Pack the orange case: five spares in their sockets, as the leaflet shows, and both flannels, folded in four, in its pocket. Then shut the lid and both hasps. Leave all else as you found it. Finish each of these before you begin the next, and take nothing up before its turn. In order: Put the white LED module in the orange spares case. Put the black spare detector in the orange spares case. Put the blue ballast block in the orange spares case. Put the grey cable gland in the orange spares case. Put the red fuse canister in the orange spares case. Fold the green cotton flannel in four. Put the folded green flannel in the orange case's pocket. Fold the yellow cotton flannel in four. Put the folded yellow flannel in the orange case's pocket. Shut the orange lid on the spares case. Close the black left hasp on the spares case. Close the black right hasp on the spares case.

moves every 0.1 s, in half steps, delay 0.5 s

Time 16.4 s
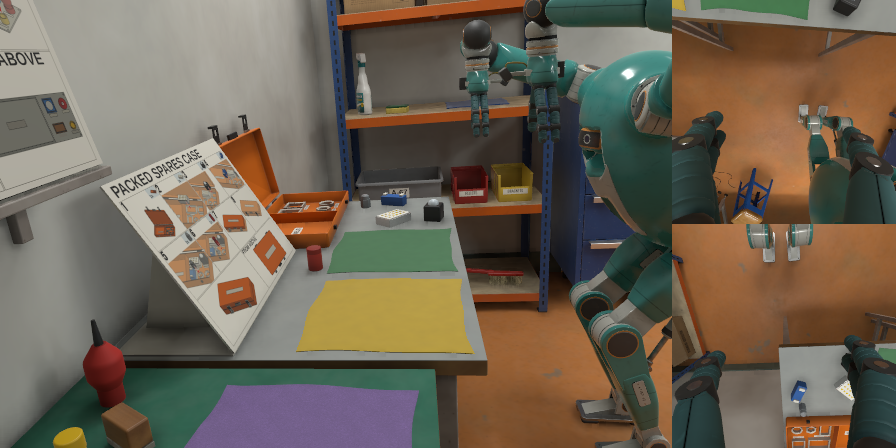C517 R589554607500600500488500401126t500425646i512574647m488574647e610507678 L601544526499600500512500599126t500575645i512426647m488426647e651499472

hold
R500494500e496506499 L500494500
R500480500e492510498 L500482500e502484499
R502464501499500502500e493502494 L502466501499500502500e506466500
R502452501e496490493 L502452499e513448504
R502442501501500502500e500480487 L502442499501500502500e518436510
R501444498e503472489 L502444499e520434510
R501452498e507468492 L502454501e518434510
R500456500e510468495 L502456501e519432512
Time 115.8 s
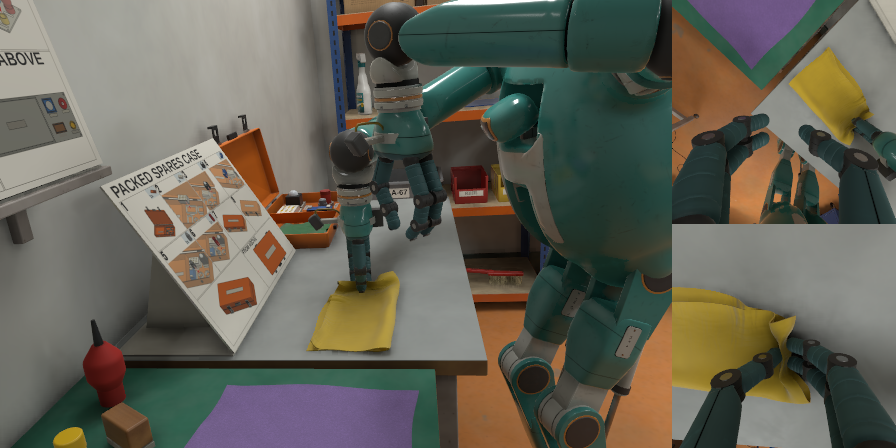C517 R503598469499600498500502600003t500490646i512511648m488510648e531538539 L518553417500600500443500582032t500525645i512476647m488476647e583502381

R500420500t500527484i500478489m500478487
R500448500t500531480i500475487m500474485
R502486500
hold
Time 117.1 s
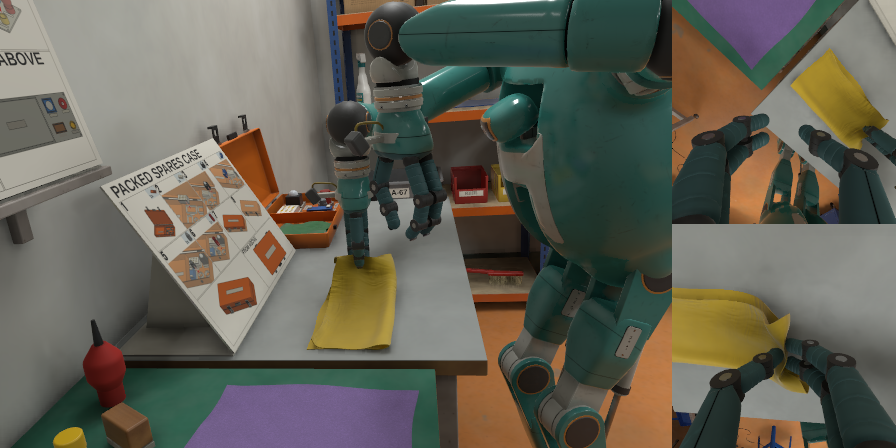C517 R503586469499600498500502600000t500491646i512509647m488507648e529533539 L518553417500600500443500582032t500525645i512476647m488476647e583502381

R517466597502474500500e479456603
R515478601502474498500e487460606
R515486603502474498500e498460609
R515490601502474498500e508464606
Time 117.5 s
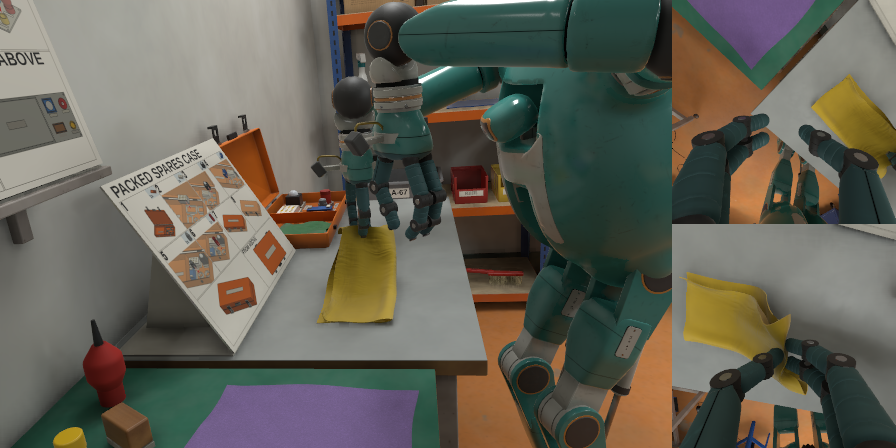C517 R506576485499600498484502599000t500491645i512509647m488507648e524533555 L518553417500600500443500582032t500525645i512476647m488476647e583502381

R515490603502476500500
R517492603502476498500
R515492601502474498500
R515492599502474500500
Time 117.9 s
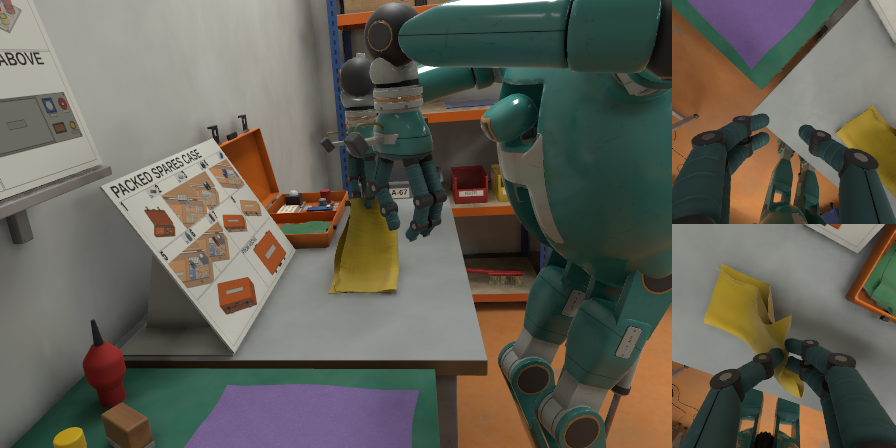C517 R509569504499600498468501595000t500491645i512508647m488507648e520527577 L518553417500600500443500582032t500525645i512476647m488476647e583502381

R515492599502474500500
R515490599502476498500
R510490589502474498500
R500488570502468500500
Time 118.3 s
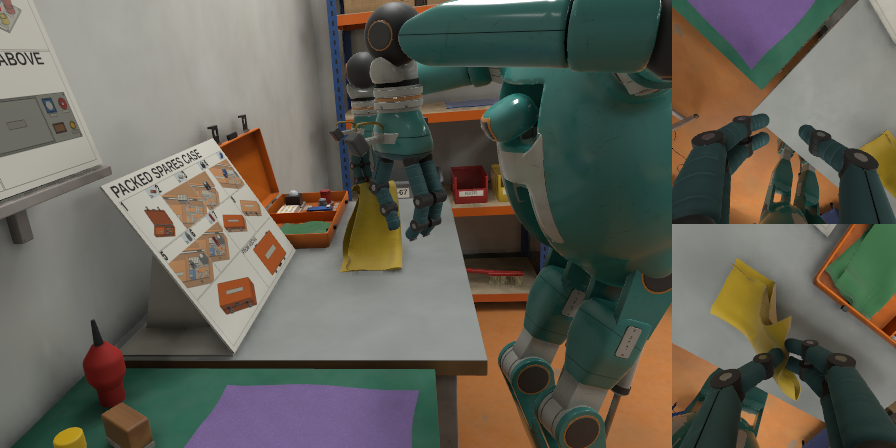C517 R513567528500600499449501586000t500492645i512508646m488507647e523521599 L518553417500600500443500582032t500525645i512476647m488476647e583502381

R490484551502460500500
R473478531500446500500
R460474517500436500500
R448470504502434500500
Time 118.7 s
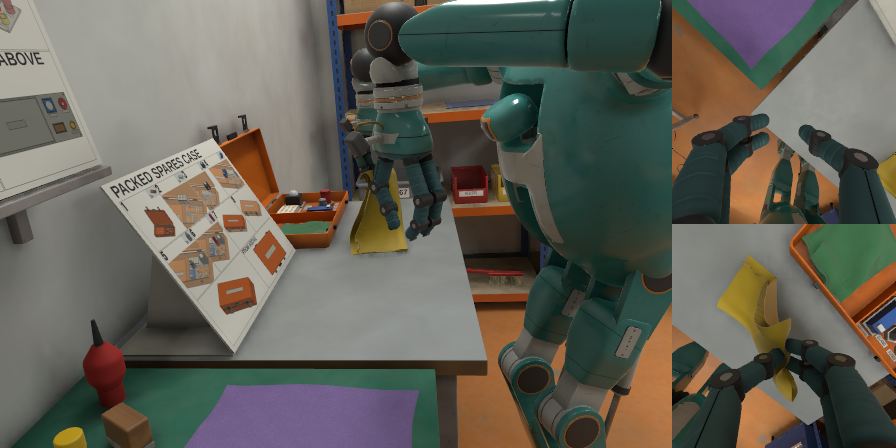C517 R516565550500600499433500575000t500492645i512508646m488507647e533518619 L518553417500600500443500582032t500525645i512476647m488476647e583502381

R439470497502436500500
R435476493502444504500
R431482491503458510500
R424486490504476516500
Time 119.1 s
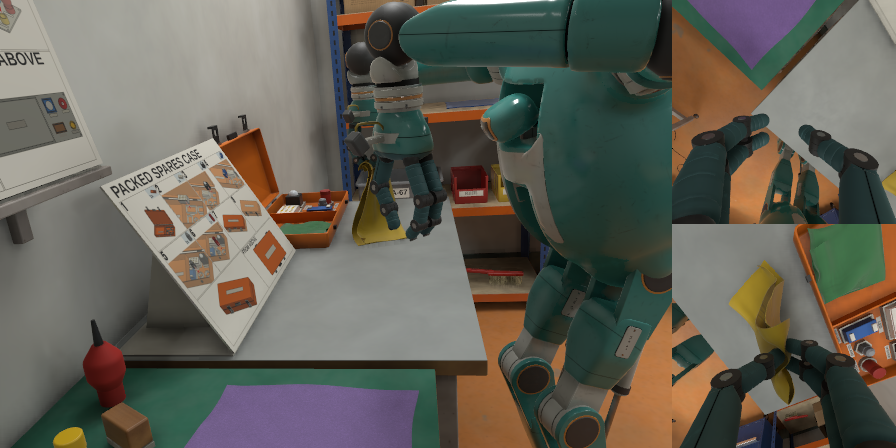C517 R512561560500600499412500547000t500493645i512507646m488506647e540513628 L518553417500600500443500582032t500525645i512476647m488476647e583502381

R419492491502490522500e481492476
R417496491503494524500
R415498491504496522500
R414504489502498518500
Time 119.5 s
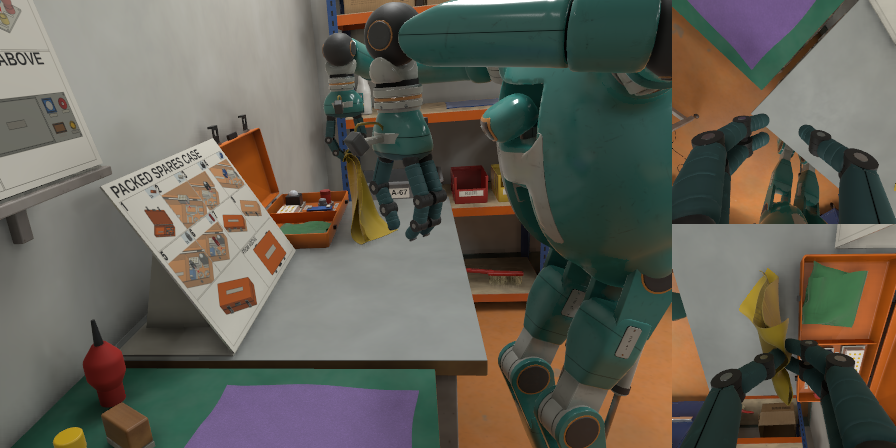C517 R499555559498600500400498506000t500493645i512507646m488506647e536512624 L518553417500600500443500582032t500525645i512476647m488476647e583502381

R416510489502498516500
R419512491502500516500
R421514491502500516500
R423518492502500514500
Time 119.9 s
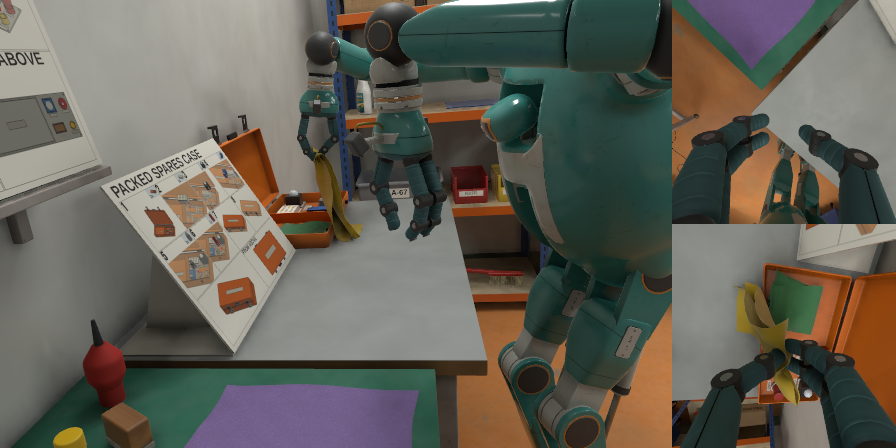C517 R481554557484599502401484496000t500493645i512507646m488506647e532511618 L518553417500600500443500582032t500525645i512476647m488476647e583502381

R437514493501500512500
R465506496
hold
hold
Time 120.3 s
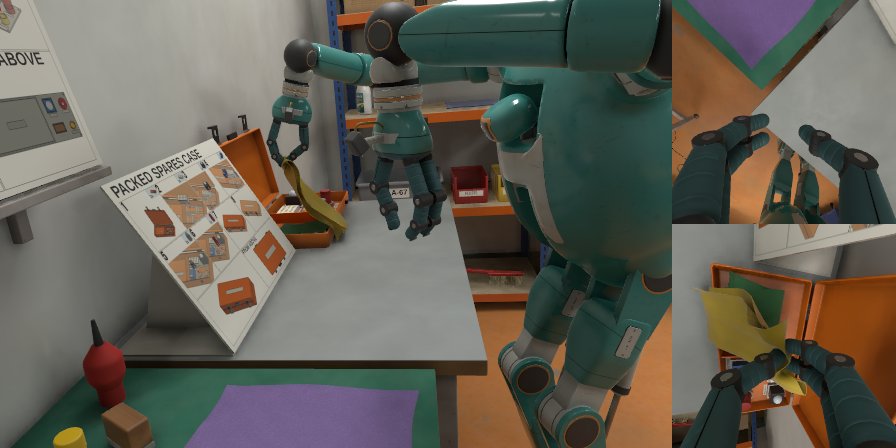C517 R462556556473596504404473496000t500493644i512507646m488506647e527512610 L518553417500600500443500582032t500525645i512476647m488476647e583502381

hold
R500502500
hold
R500502500
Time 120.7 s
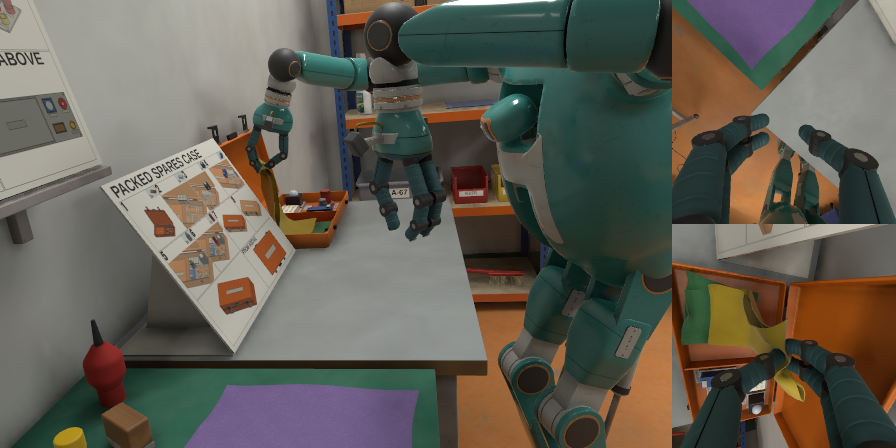C517 R451558554467594505406467495000t500493644i512507646m488506647e524513603 L518553417500600500443500582032t500525645i512476647m488476647e583502381

hold
hold
hold
R489528489498504498500
R480556480496506496500
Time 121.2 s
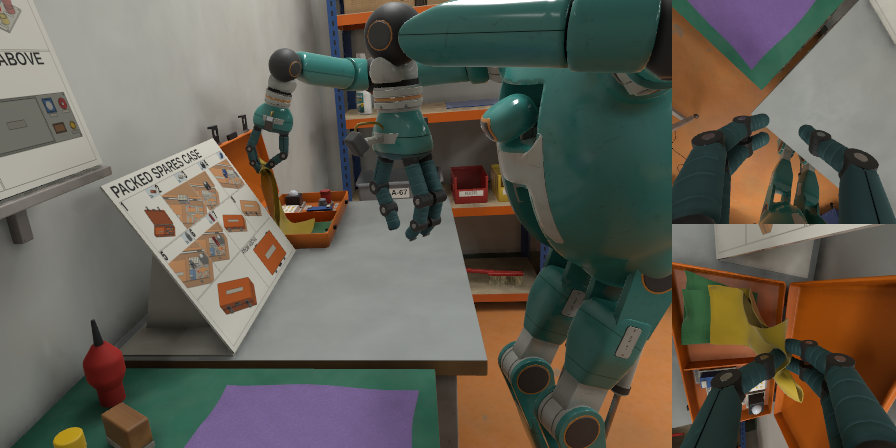C517 R451558554467594505406467495000t500493644i512507646m488506647e524514603 L518553417500600500443500582032t500525645i512476647m488476647e583502381

R483568478497508494500
R494564481497508492500
R514560484496504486500
R529560489496500478500
R535560490495500474500
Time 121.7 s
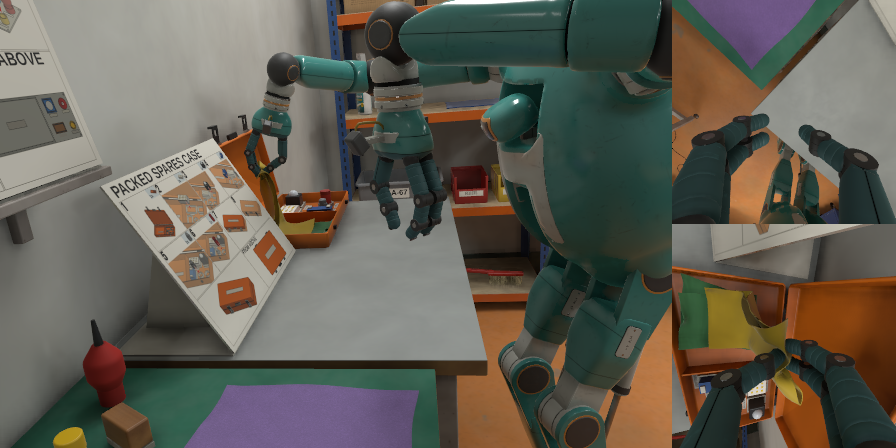C517 R450562553468595504405468498000t500493644i512507646m488506647e523515602 L519553417500600500443500582032t500525645i512476647m488476647e583502381

R537564492497500474500
R533556492497500474500
R528546495497500476500t500528482i500478488
R516528496498500484500t500520488i500485492m500482490
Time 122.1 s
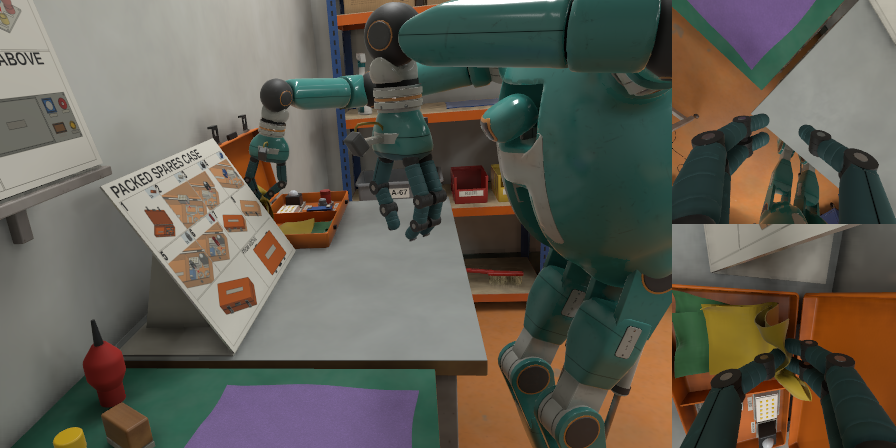C517 R451576549476597503403476502000t500493644i512507646m488506647e522521595 L518553417500600500443500582032t500525645i512476647m488476647e583502381

Rt500504496i500498497m500497496
Rt500492500i500507500m500507499
Rt500490502i500508501m500509500
Rt500490502i500508501m500509500
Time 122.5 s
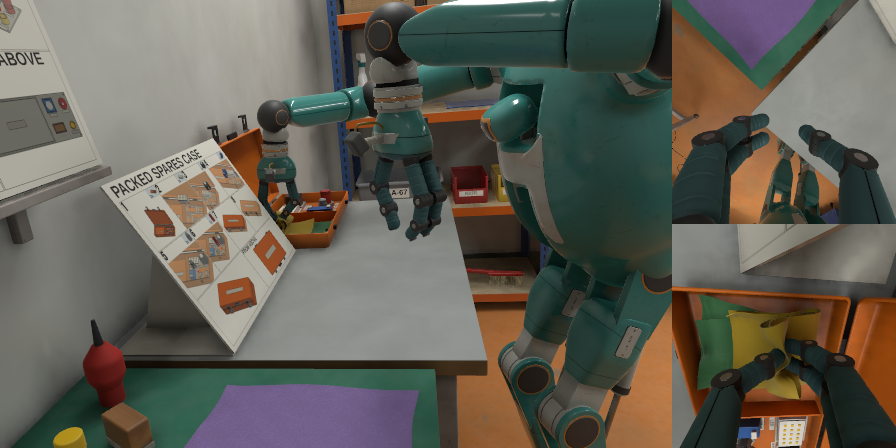C517 R459589547496600500400496503000t500493645i512507646m488506647e522527591 L518553417500600500443500582032t500525645i512476647m488476647e583502381

Rt500495501i500504501m500505500
Rt500499500m500501500
R502500500
R516500498t500501500i500499500
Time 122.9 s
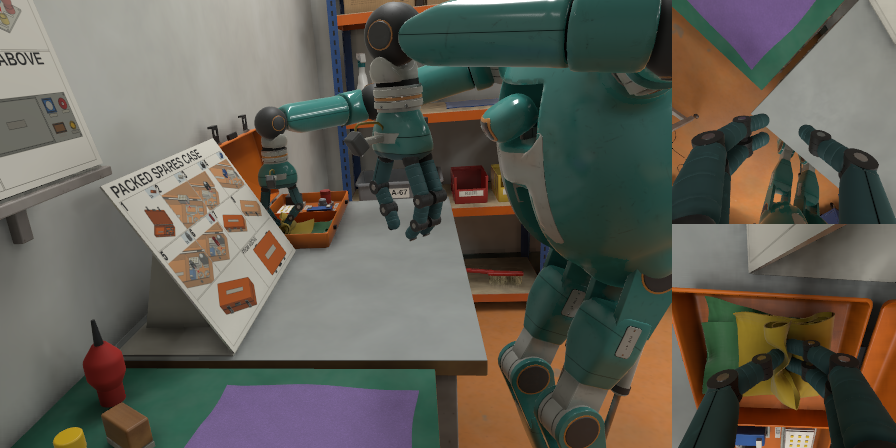C517 R460591547500600500400500503003t500490644i512510645m488509646e522529588 L518553417500600500443500582032t500525645i512476647m488476647e583502381

R530500495
R537500492
R538502494
R537502492
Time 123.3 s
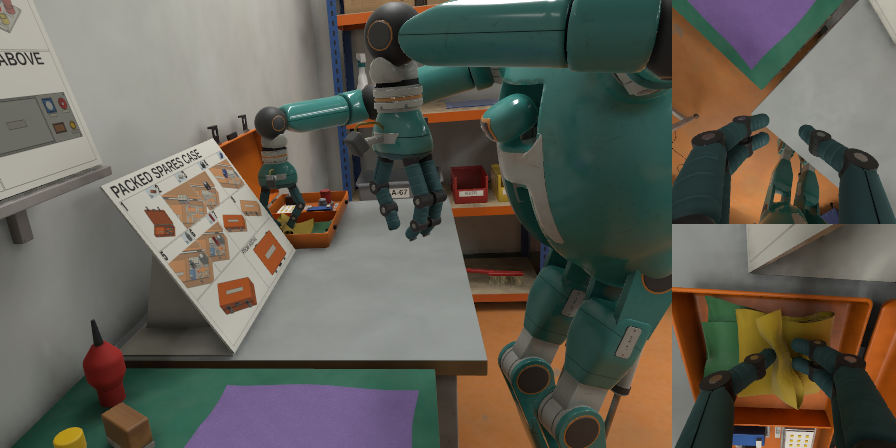C517 R460591547500600500400500503016t500483645i512516647m488516646e522529588 L518553417500600500443500582032t500525645i512476647m488476647e583502381

R536500494t500496500i500505500m500504500
R526484495t500491500i500509500m500509500
R518466498e500480516
R517450508
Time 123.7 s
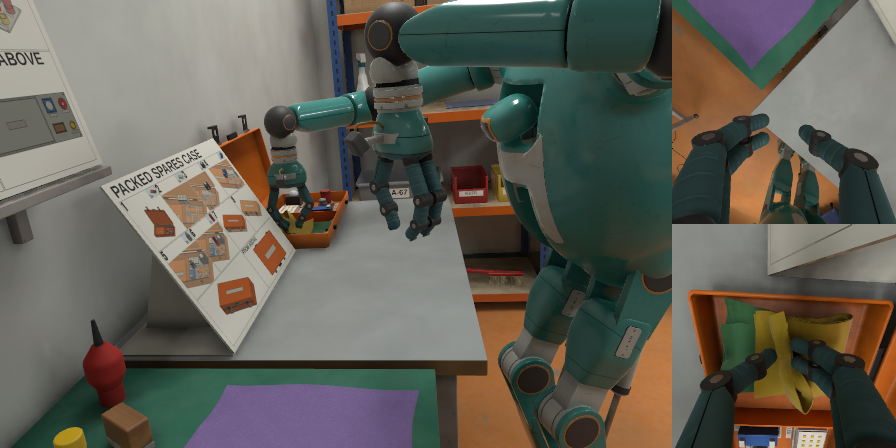C517 R466591546500600500400500503014t500484645i512515647m488515646e523530593 L518553417500600500443500582032t500525645i512476647m488476647e583502381

R521442522
R528442535
R533446541
R521468528
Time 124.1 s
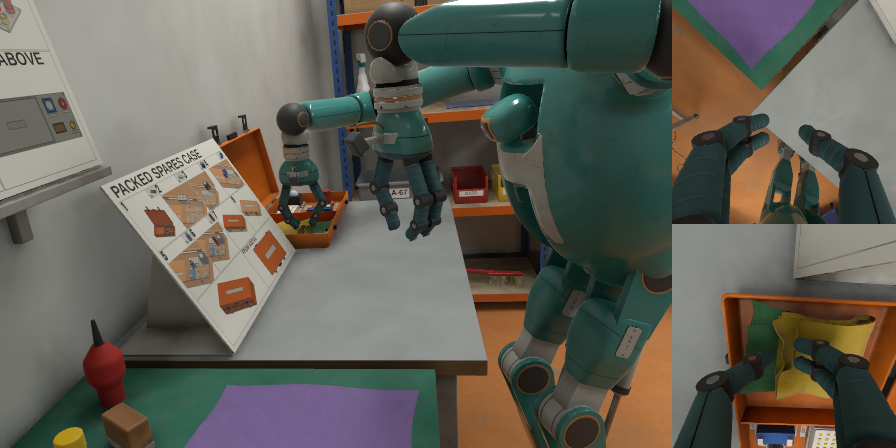C517 R473589545500600500400500503025t500478645i512520647m488520646e525531598 L518553417500600500443500582032t500525645i512476647m488476647e583502381

R507488509
hold
R498500500500500500500
R498496502500494502500t500501500
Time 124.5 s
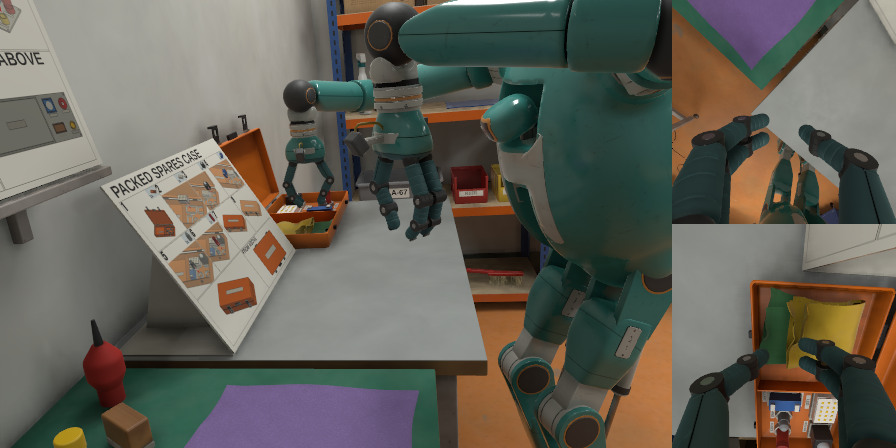C517 R477578549500600500400500503032t500475645i512524647m488524646e526525605 L518553417500600500443500582032t500525645i512476647m488476647e583502381

R495480509501472506500t500504499i500497499m500497499
R490462517503448510500t500501500i500499500m500500501
R486452522505434511500m500499500
R486452524507432511500
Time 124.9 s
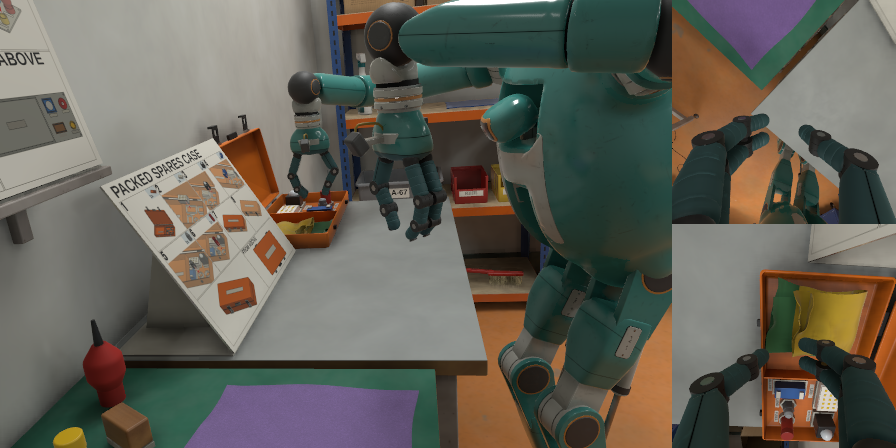C517 R480574552500600500400500503032t500475645i512524647m488524646e528524609 L518553417500600500443500582032t500525645i512476647m488476647e583502381

R485452524507432511500
R482454522509434511500
R480458522511434513500
R480460522513434513500
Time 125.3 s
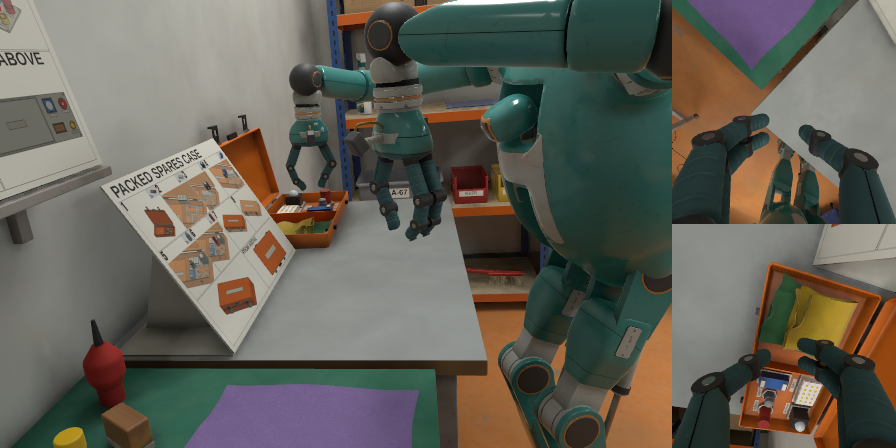C517 R479570554496600500402496483029t500477645i512522646m488523646e528521611 L518553417500600500443500582032t500525645i512476647m488476647e583502381

R478462522515432510500
R474464523515432510500e507470511
R470468521517434510500
R468470522519436510500
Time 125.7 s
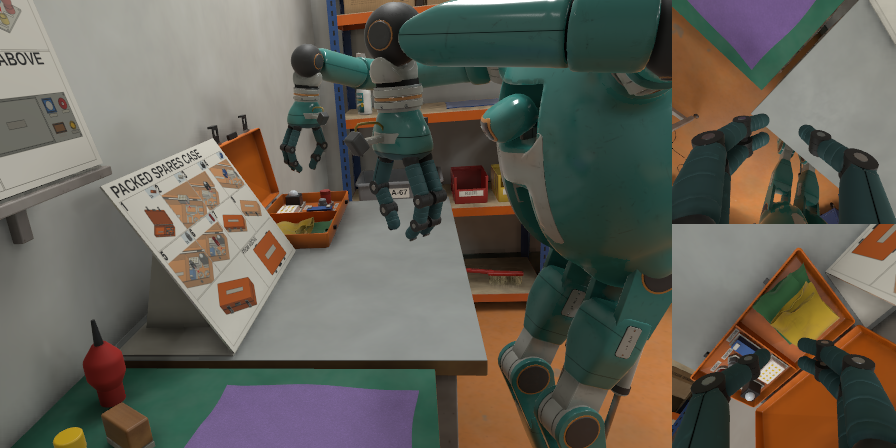C517 R474558560486599502427491432030t500476645i512523646m488523646e530515615 L518553417500600500443500582032t500525645i512476647m488476647e583502381

R466474522521436510500
R464474522521436510500
R462476522523436510500
R460478522525436511500
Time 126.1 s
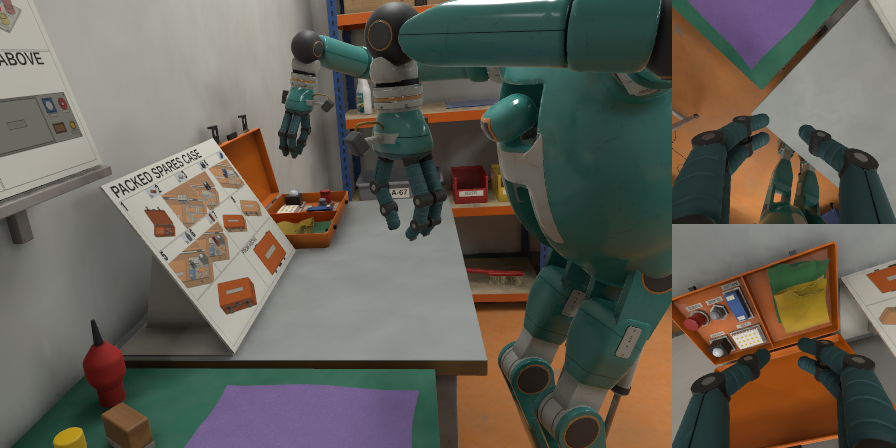C517 R469550565476597503469495405030t500476645i512523646m488523646e531509618 L518553417500600500443500582032t500525645i512476647m488476647e583502381

R458482523527436511500
R456482521529438509500
R454482521529440509500
R452484521531438511500
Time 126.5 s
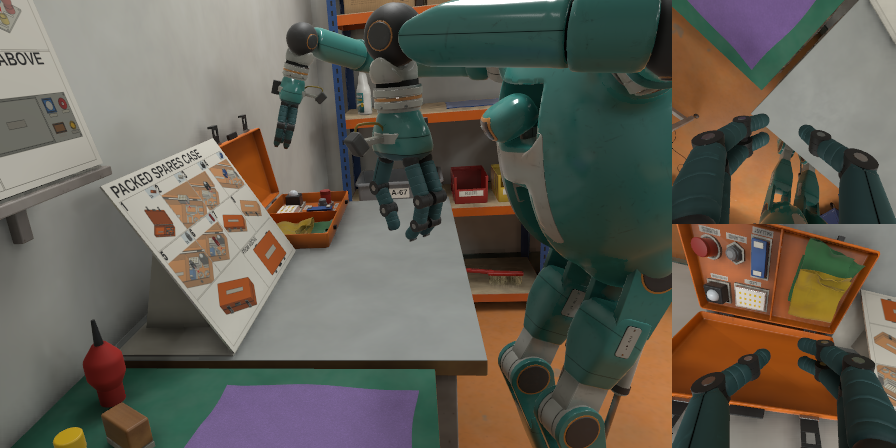C517 R461544570468595504517510402030t500476645i512523647m488523646e532505618 L518553417500600500443500582032t500525645i512476647m488476647e583502381

R452486521533438510500
R454484521535440508500
R456484521535442508500
R458486521533446508500e497486494
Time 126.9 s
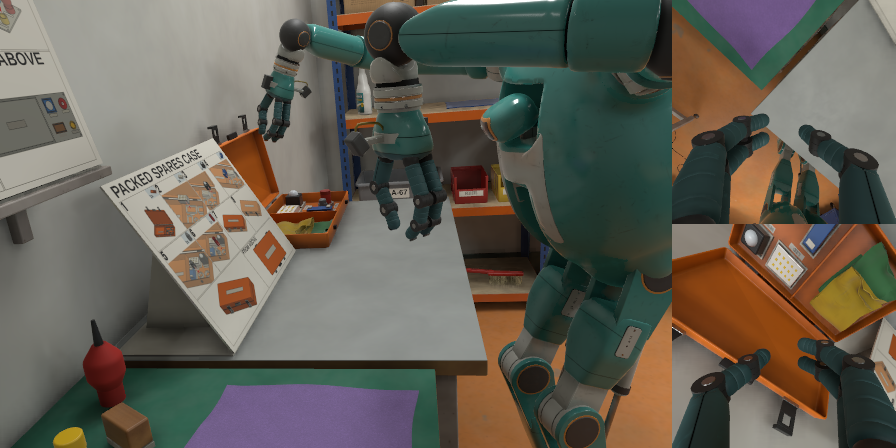C517 R452540574459591506557530424030t500476645i512523647m488523646e532503618 L518553417500600500443500582032t500525645i512476647m488476647e583502381

R473490513521466506500
R490494505508488503500
hold
hold
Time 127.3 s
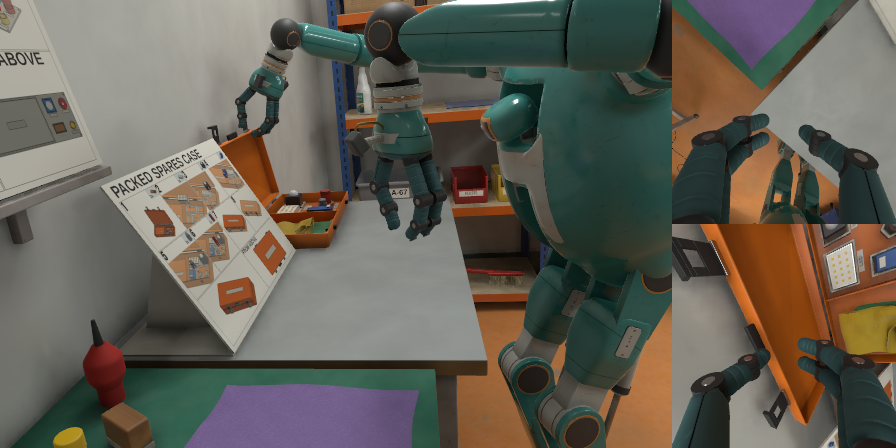C517 R441536579450587507580549466030t500476645i512523647m488523646e531501616 L518553417500600500443500582032t500525645i512476647m488476647e583502381

hold
hold
hold
hold
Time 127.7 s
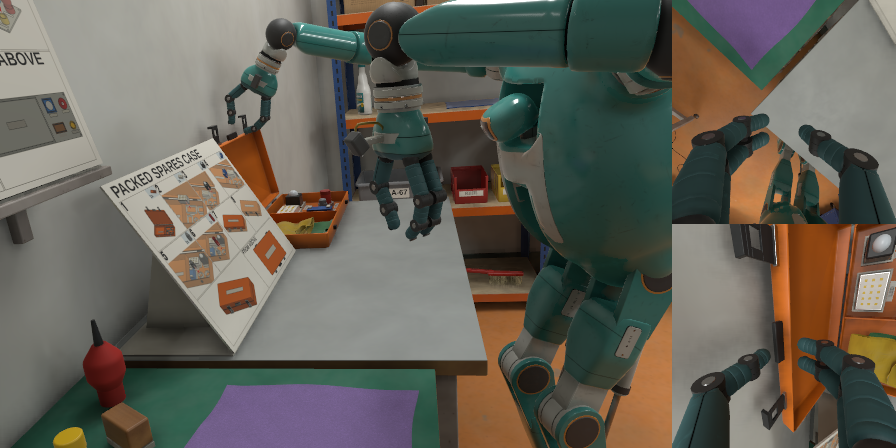C517 R436535581446584507583554489030t500476645i512523647m488523646e531499615 L518553417500600500443500582032t500525645i512476647m488476647e583502381

hold
R483516508
R467530514
R475540511
R494536503
R518520498
R536500496
R548492495500500496500
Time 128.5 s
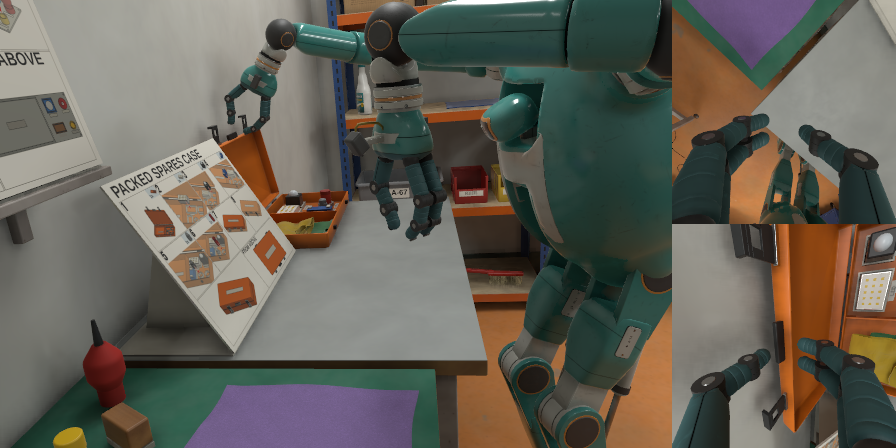C517 R435536582446584507583554489030t500476645i512523647m488523646e530500615 L518553417500600500443500582032t500525645i512476647m488476647e583502381

R556490494499500490500
R563490491499500488500
R569494490498500486500
R574498492498500486500t500502500
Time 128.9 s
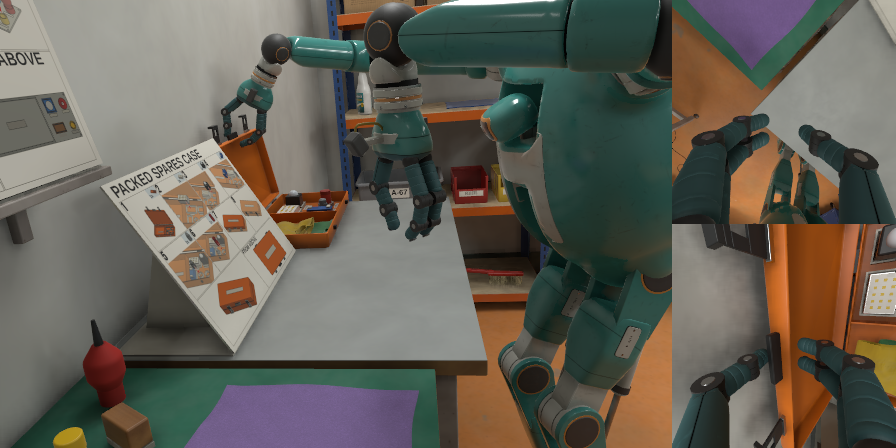C517 R433543583446584507583554489031t500475646i512523647m488523646e530503615 L518553417500600500443500582032t500525645i512476647m488476647e583502381

R574504492499500490500
R575514490500500500500
R573522490501500508500
R572530492502500516500t500500499
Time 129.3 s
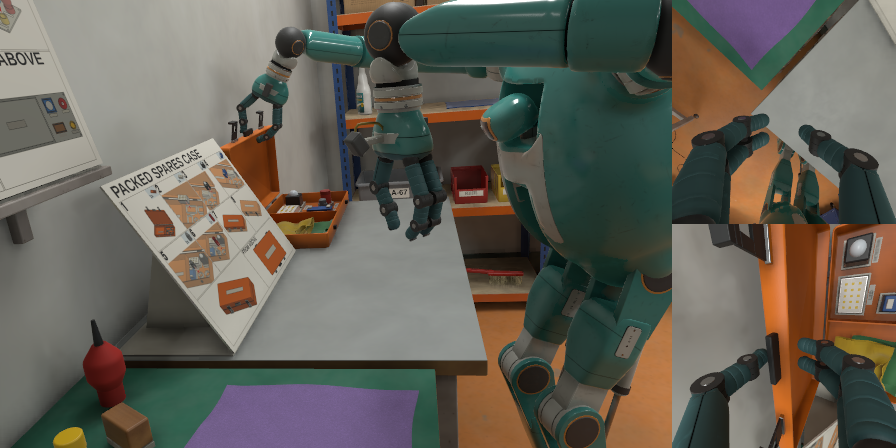C517 R445541582450587507586550489031t500475646i512523647m488523646e534501621 L518553417500600500443500582032t500525645i512476647m488476647e583502381

R567538491502500522500t500499500e545496539
R563548491503500524500
R559552491503500524500
R555556492503500524500
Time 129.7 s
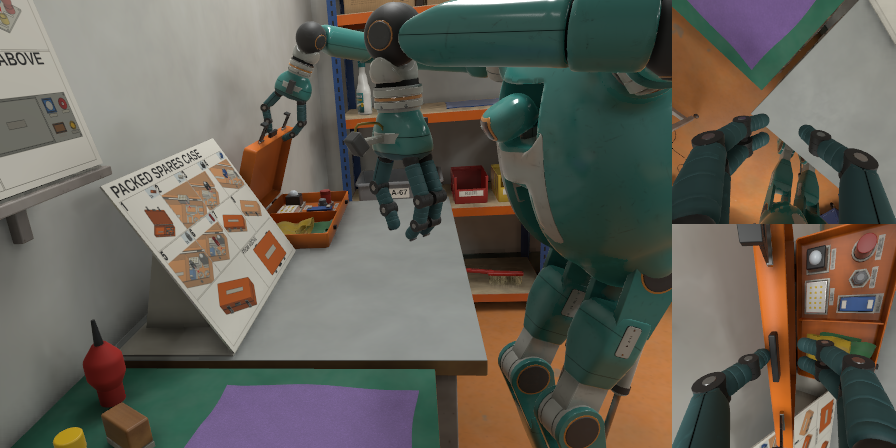C517 R461542580455589506588545489029t500476646i512523647m488523646e540500628 L518553417500600500443500582032t500525645i512476647m488476647e583502381

R549560493503500524500
R544564495503500524500
R540568496503500524500
R534568494505500524500
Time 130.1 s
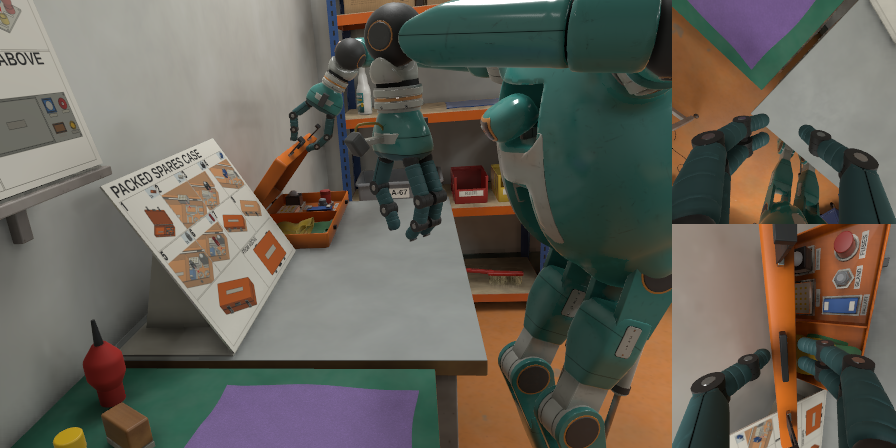C517 R476550578442581508580558489030t500476645i512523647m488523646e550500636 L518553417500600500443500582032t500525645i512476647m488476647e583502381

R528564495504500522500
R520552496502500518500
R514542496502500514500
R508532499501500510500
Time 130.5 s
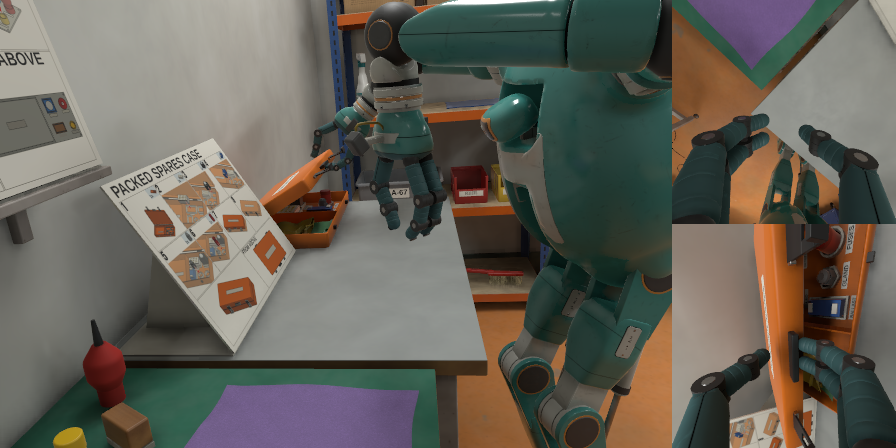C517 R487562576428569510569572491030t500476646i512523647m488523646e553506640 L518553417500600500443500582032t500525645i512476647m488476647e583502381

R504522500501500508500m500499500
R502514500
R502514500500500502500
R500514500500500502500i500499500
